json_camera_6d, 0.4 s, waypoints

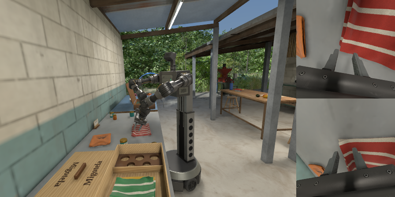R -127 238 1587, -36 93 1, 92 36 15, 36. L -106 289 1320, -38 88 28, 92 36 14, 37. Base. Camera 602, -5 -98 -19
{"right": {"position": [-0.127, 0.238, 1.587], "rotation": [-0.134, -0.063, 0.989, 0.922, 0.358, 0.148], "gripper": 0.036}, "left": {"position": [-0.106, 0.289, 1.320], "rotation": [-0.023, -0.312, 0.950, 0.923, 0.358, 0.140], "gripper": 0.037}, "base": [0.000, 0.000, 0.000]}

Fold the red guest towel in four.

{"right": {"position": [-0.102, 0.148, 1.574], "rotation": [-0.085, -0.124, 0.989, 0.984, 0.146, 0.103], "gripper": 0.036}, "left": {"position": [-0.081, 0.199, 1.305], "rotation": [-0.067, -0.258, 0.964, 0.984, 0.141, 0.106], "gripper": 0.037}, "base": [0.000, 0.000, 0.000]}
